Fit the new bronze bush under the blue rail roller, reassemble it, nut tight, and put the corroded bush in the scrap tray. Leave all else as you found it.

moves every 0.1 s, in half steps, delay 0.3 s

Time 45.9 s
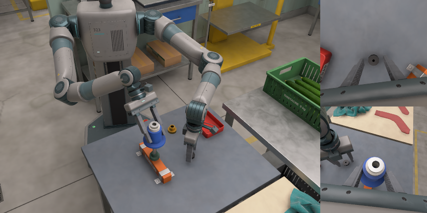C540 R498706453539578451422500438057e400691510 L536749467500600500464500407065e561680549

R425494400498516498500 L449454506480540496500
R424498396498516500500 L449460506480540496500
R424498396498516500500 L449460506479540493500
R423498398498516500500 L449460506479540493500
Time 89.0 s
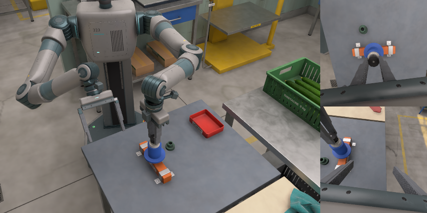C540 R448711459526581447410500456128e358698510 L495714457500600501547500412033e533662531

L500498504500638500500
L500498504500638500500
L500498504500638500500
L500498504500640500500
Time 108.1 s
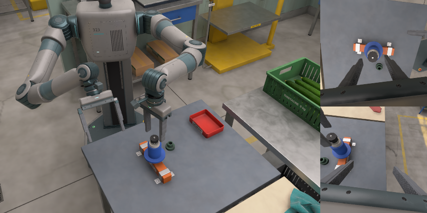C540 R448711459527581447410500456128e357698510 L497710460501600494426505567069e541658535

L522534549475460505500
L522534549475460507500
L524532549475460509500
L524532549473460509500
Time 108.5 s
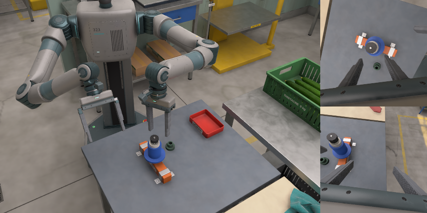C540 R448711459526581447410500456128e357698510 L501715468503598479412513546069e555663544

L524532549473462511500
L522532549473462511500
L522532549472462513500
L522532549472462515500
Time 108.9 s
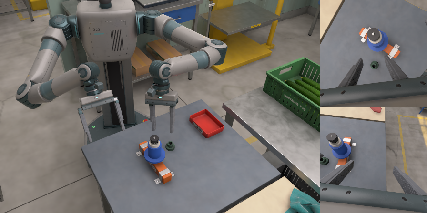C540 R448711459526581447410500456128e357698510 L506721477505593463403514520069e566669553

L523536547472464517500
L524542539474466517500
L520562520478474514500
L516578498485482510500
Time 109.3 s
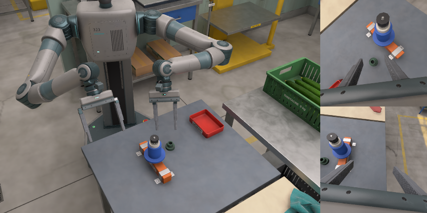C540 R448711459526581447410500456128e357698510 L510727484507586450400507497069e575676563

L510578485491490505500
L506564481
L502538486
hold
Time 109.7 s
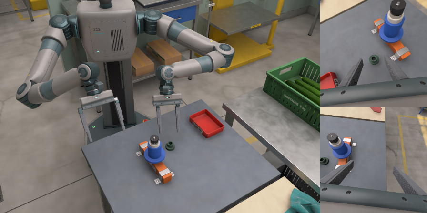C540 R448711459526581447410500456128e357698510 L513739484508582443401500486069e578685569

L498502500
hold
hold
hold
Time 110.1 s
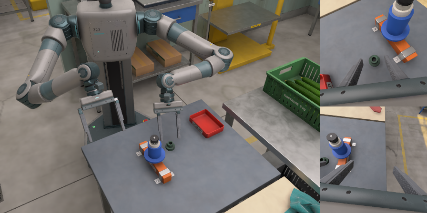C540 R448711459526581447410500456128e358698510 L513743483508582443401500486069e577688569

hold
L498496500
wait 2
L499510494500500500488
L499522488
L500532484
L500532484
L499522490
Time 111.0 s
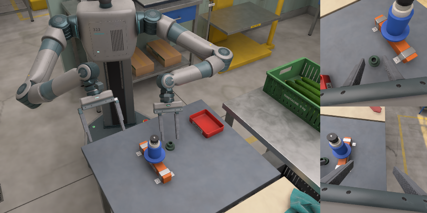C540 R448711459526581447410500456128e357698510 L513745481508582443401500486057e577689569

hold
hold
hold
L500498502500500500460
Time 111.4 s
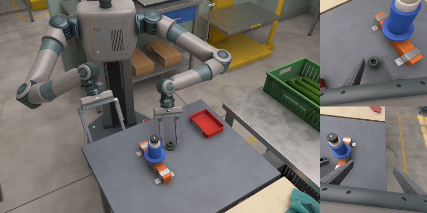C540 R448711459526581447410500456128e358698510 L513749479508582443401500486057e576691568

hold
hold
hold
hold
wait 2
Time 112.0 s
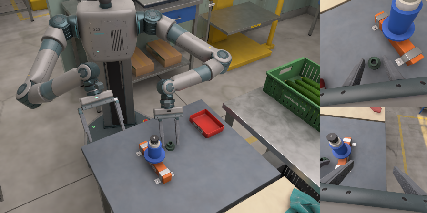C540 R448711459526581447410500456128e357698510 L514749479508582443401500486031e576691569

hold
L502478504500498500500
L511458509500496500500
L539446529498490500500
L570450553500482500500e540470551
L598460574500476500500e553470577
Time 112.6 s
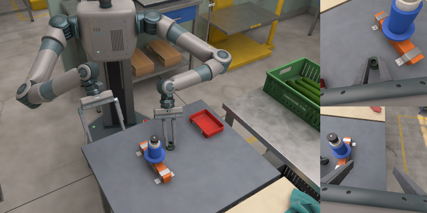C540 R448712459526581447410500456128e357698510 L514748479508582444401500485026e576690569

L611466582500474500500e556468589
L617470586500472500500e553472597
L617472586500472498500e550470601
L617472586500472498500
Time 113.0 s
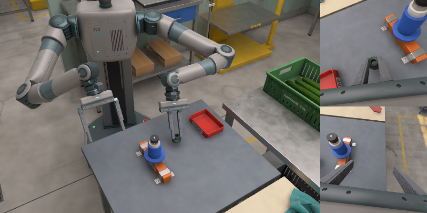C540 R448711459526581447410500456128e357698510 L526741488514582444403500476026e584685580

L615476586502472498500
L611488582502472500500
L600506574500474500500
L570536553500482500500
